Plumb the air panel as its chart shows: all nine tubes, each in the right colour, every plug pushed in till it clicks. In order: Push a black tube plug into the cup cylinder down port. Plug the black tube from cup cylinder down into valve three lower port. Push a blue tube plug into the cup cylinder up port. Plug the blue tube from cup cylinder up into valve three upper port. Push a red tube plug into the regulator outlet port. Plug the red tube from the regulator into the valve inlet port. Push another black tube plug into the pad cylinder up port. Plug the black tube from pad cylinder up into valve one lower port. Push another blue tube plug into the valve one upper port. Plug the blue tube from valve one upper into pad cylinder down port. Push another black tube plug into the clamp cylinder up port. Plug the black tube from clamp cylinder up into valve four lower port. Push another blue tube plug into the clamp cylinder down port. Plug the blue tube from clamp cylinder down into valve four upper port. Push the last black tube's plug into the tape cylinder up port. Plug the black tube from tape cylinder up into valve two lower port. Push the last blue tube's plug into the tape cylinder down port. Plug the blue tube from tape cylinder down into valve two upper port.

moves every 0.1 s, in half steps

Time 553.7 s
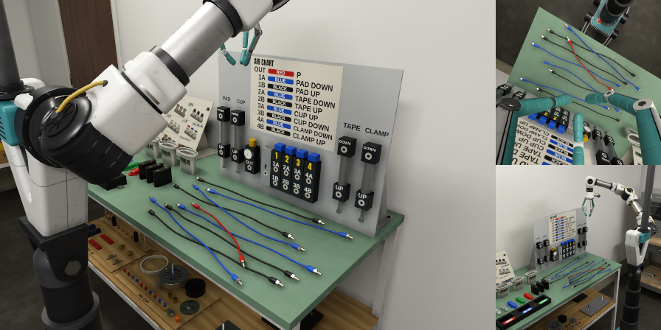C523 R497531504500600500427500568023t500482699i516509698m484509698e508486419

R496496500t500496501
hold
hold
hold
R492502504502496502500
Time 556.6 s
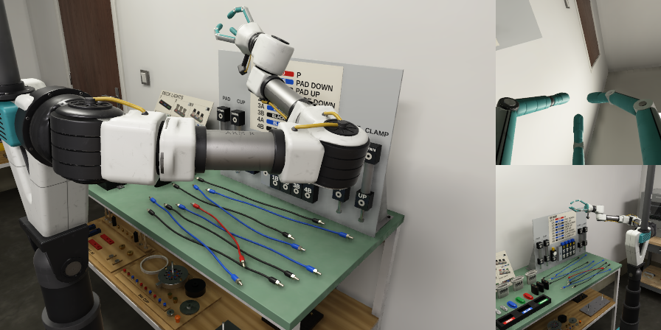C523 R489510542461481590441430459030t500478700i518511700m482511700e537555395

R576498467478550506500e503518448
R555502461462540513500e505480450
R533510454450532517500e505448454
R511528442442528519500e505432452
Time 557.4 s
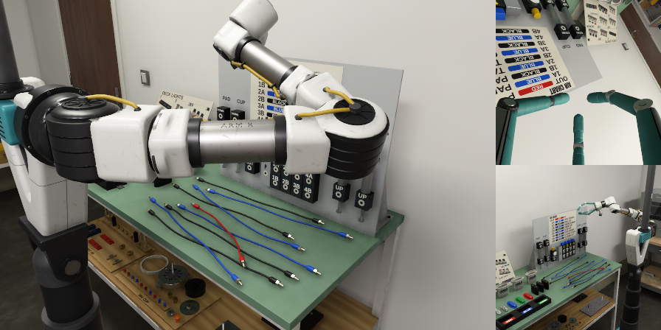C523 R501525524494530595444420522030t500478700i518511700m482511700e538543381

R541738431408508475500e498468480
R551746423408504473500e498476490
R551722407412500473500e498474492
R544692393418496477500e498480494
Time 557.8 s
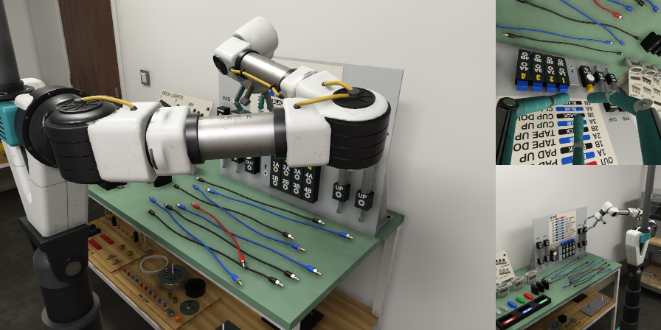C523 R511572508505577564435454560030t500478700i518511700m482511700e538538378

R538662387424492481500e498480494
R532636390432492485500e498482496
R525610396440492489500e498484498
R519586406450492491500e498488496
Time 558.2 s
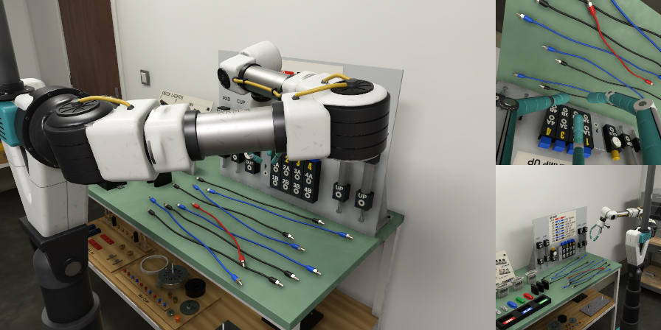C523 R516594490510593535429482568030t500478700i518511700m482511700e538535378

R513564420458492495500
R509546436468494496500
R505530454476496498500
R502516472486498498500
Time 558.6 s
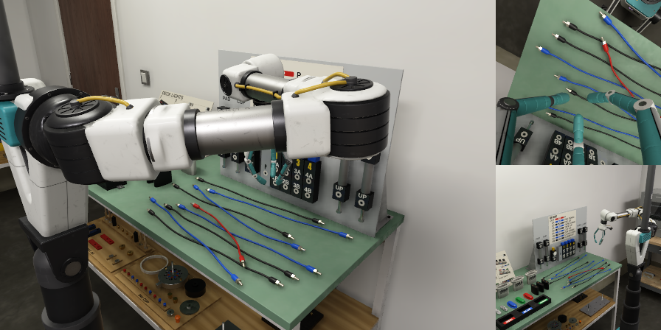C523 R519604476511598516426497568030t500478700i518511700m482511700e537535377

hold
hold
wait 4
R494496500
hold
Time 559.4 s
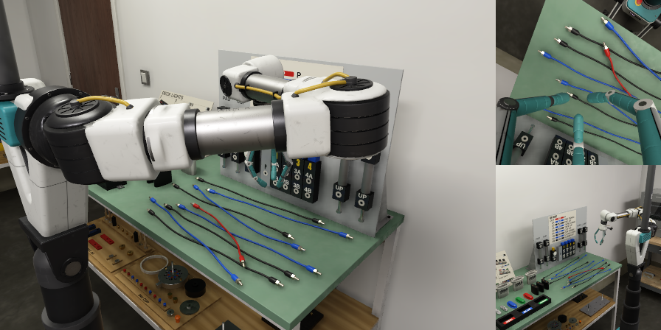C523 R519605475512598513426500567030t500478700i518511700m482511700e538535378

hold
hold
hold
B501505500
B502516500
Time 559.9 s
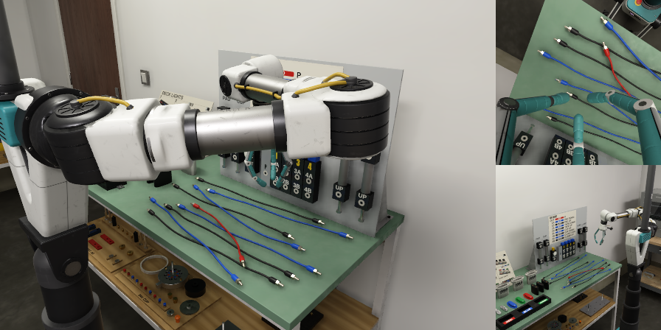C523 R519605475511598514426499567030t500478700i518511700m482511700e537534378

R494496504 B504531500
B506545500
B508556500
B509561500
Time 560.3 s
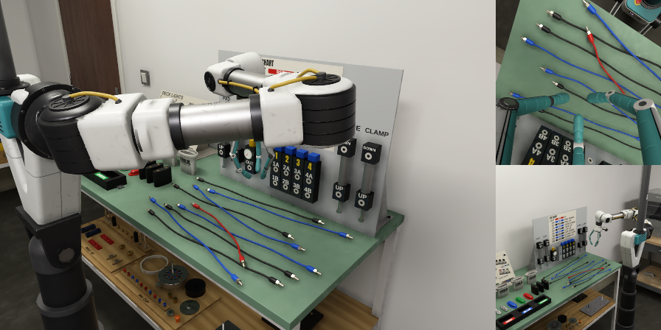C523 R506605491511598513426499567030t500478700i518511700m482511700e527534394

B509561500
B508557500
B507549500
B506537500
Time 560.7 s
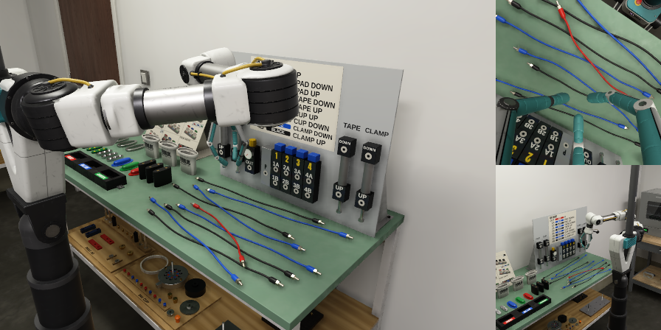C523 R490605510512598513426500567030t500478700i518511700m482511700e511534411

B504523500
hold
hold
hold
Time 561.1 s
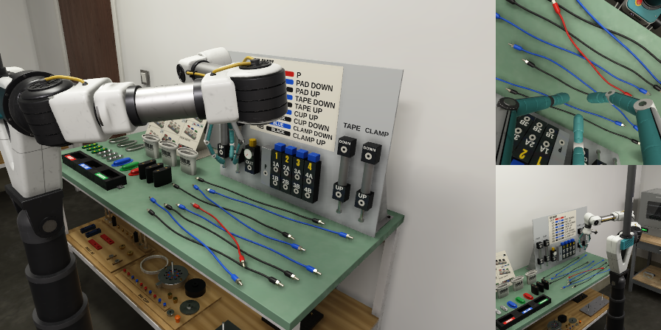C523 R489605512512598513426500567030t500478700i518511700m482511700e508535413

hold
hold
hold
hold
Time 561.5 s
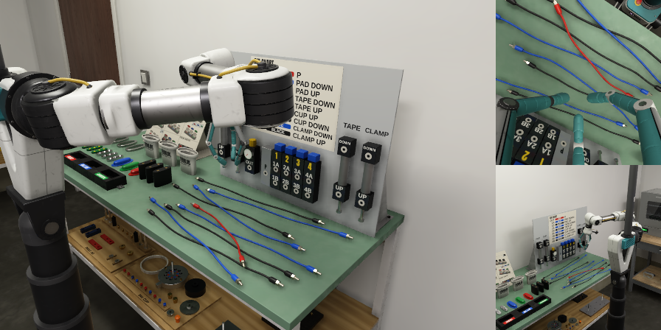C523 R490605511511598513426499567030t500478700i518511700m482511700e508535415

hold
hold
hold
R496500502500498500500 B500500500
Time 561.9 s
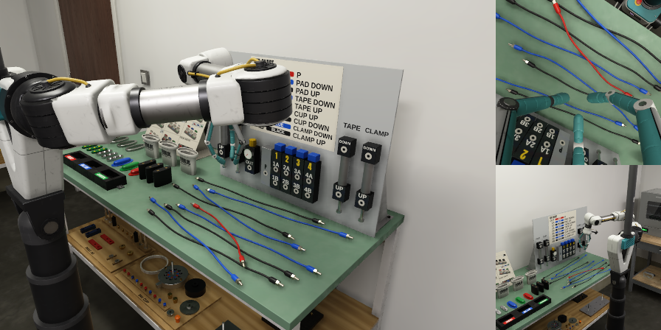C523 R489605512512598513426500567030t500478700i518511700m482511700e508534415

R488506520502492500500
R481516542504482500500
R473524564508470500500
R469532578510460502500
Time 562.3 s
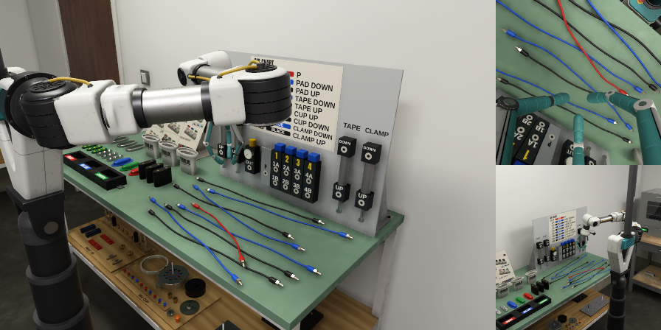C523 R487607518510598516421498561030t500478700i518511700m482511700e508536420

R465534585510454502500
R465534589512452502500
R463536589512452502500e499526550
R463536589512452502500e497526552
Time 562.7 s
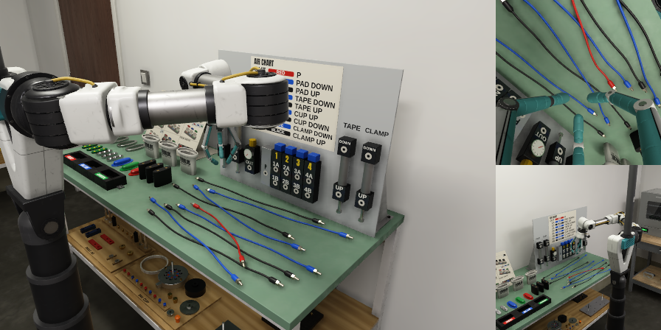C523 R481614534503597524406494534030t500478700i518511700m482511700e508540429

R465536589512452502500e495524554
R465536589512452502500e493530556
R467536590512452502500e493530556
R465536590512452502500e489528560
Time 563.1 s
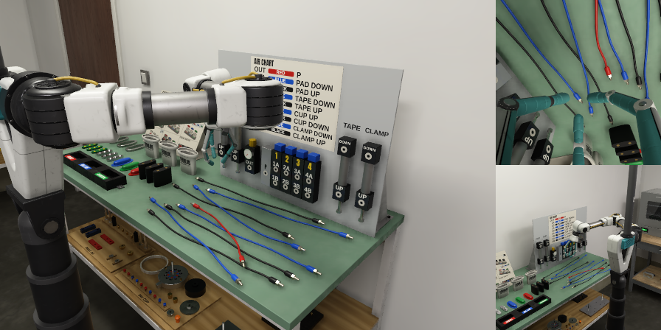C523 R475620548495596529401491510030t500478700i518511700m482511700e507544440

R465536590514452502500
R465536589514452502500
R467534588514454502500
R467534590512454502500
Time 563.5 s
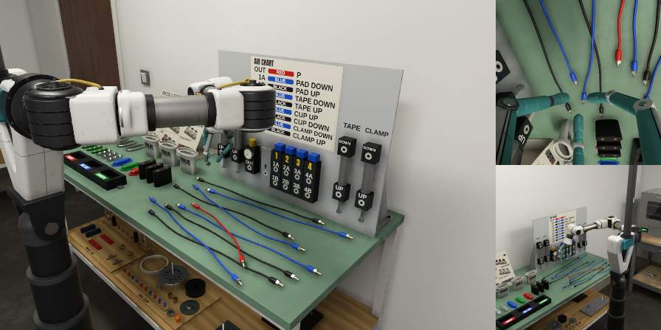C523 R469627565483593533403490479030t500478700i518511700m482511700e504549451

R465536590512452502500
R465536590512452502500
R465536590512452502500
R465536590512452502500e449538583
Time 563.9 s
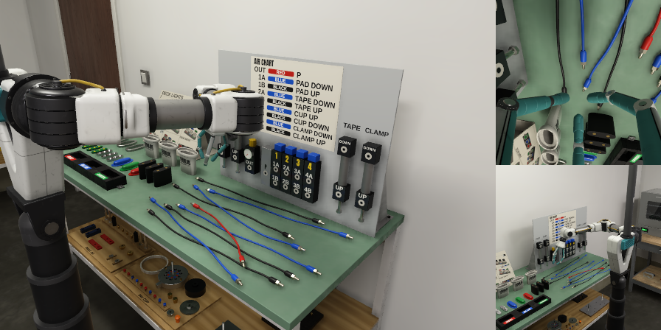C523 R463633580473591532413491452030t500478700i518511700m482511700e498555465

R465538590512452500500e439536591
R465542590512454500500e429538593
R463554587512456500500e419546593
R463568581512460502500e407552597
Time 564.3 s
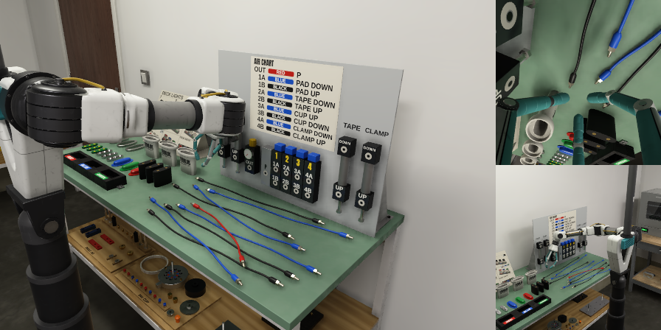C523 R457641595464588529429494430030t500478700i518511700m482511700e486562480

R467574560508470500500
R473570540506484500500
R482548518
hold
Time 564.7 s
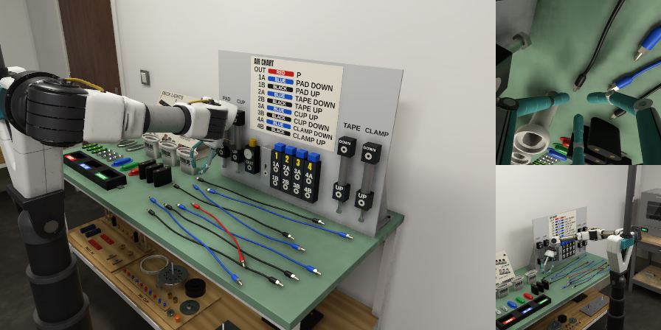C523 R452652602460587528436495423030t500478700i518511700m482511700e474569491

R496504500502500498500
hold
hold
hold
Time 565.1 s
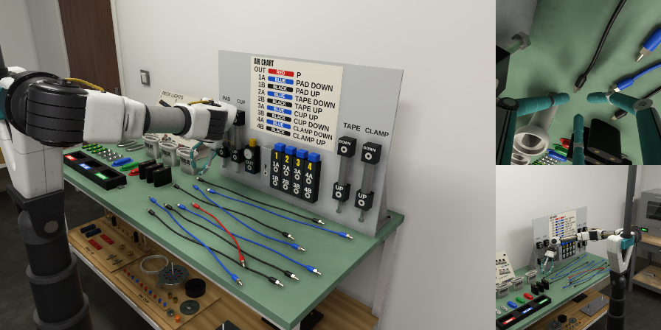C523 R452652602460587528436496423030t500478700i518511700m482511700e474570491

R498526500500502500500
R496552500500504500500
R496564498
R496552498500504500500t500504500i497498500m503498500
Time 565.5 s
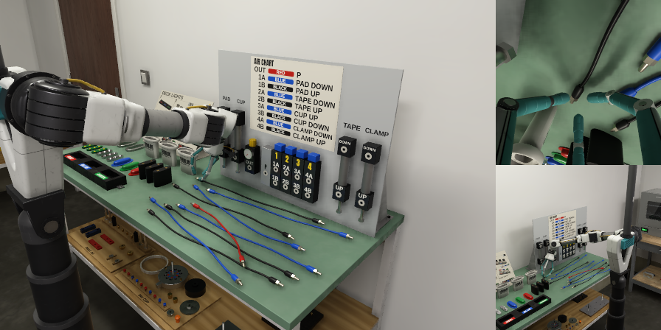C523 R452660602461587529435496424030t500478700i518511700m482511700e472573491

R496534498t500506500i495497500m505497500
R496522500t500506500
R496516500t500506500i495497500m505497500
R496514498t500501500i495497500m505497500
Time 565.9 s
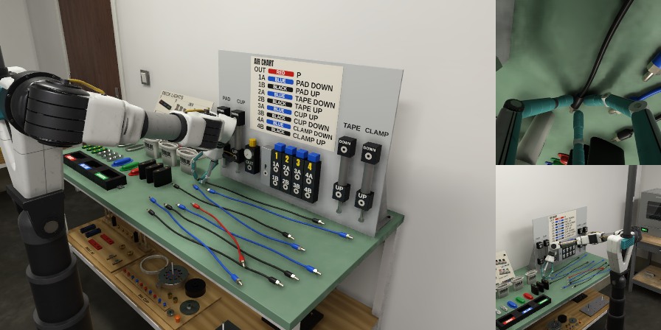C523 R453664602461587529434496425016t500485700i511508699m488507700e470576492

Ri501499500m505497500
R496508498t500506498i497496499m505496498
Rt500519494i488491495m514491493
Rt500527489i478485489m524484487
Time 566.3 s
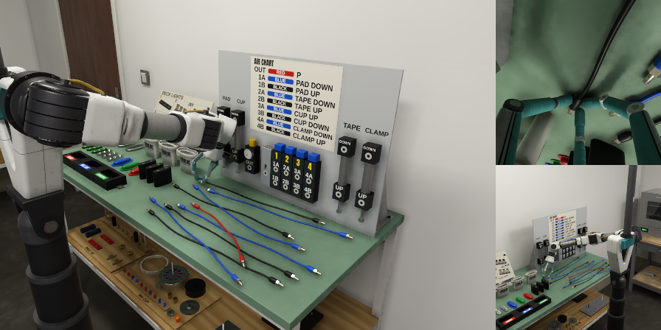C523 R453664602461587529434496425009t500485700i506507698m494507698e469577492

Rt500529488i476482487m525480486
Ri479480488m520480488
R494494496t500525490i480479488m519478488
R494484496i481478488m518478488e506486504
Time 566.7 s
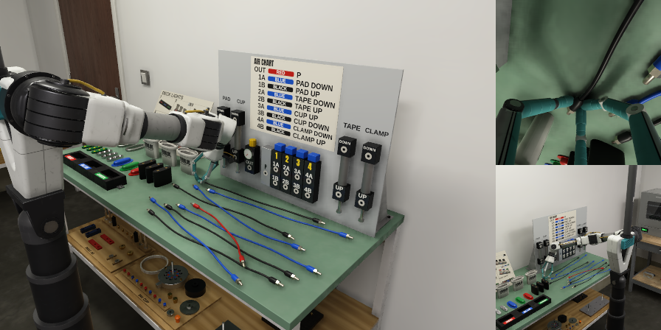C523 R453665602461587529434496425008t500486699i504508698m496507698e469577492

R496472498
R498460500t500519493i490483493m509482493
R498450498i492484494m508483494
R496446498i492484494
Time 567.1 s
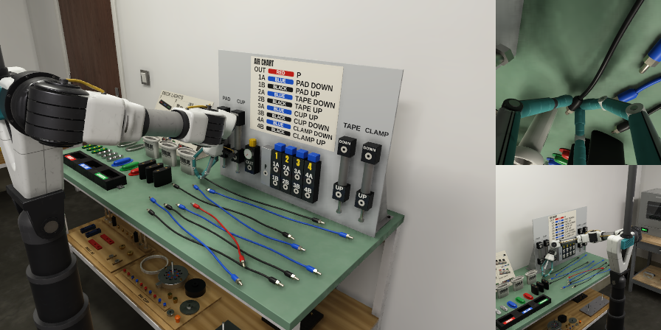C523 R453658602461587529434496425008t500485699i505506698m495506698e472573491

R496458498t500522493i492484494m508483494
hold
Ri493484494m507483494
hold
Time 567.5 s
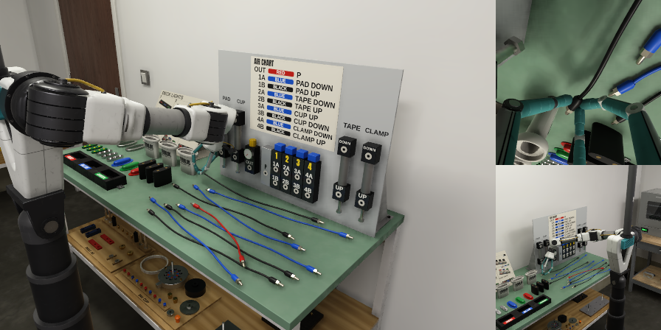C523 R452654602461587529434496425008t500484700i505506698m495505698e474571490

Rm506483495
Ri494484495m505483495
hold
hold
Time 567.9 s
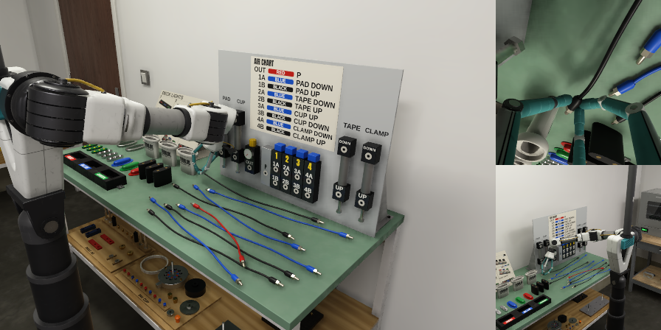C523 R452654602461587529434496425008t500484700i505506698m495505698e474571490

Ri495483495
R496498498
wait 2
R498498498
Rm504484496
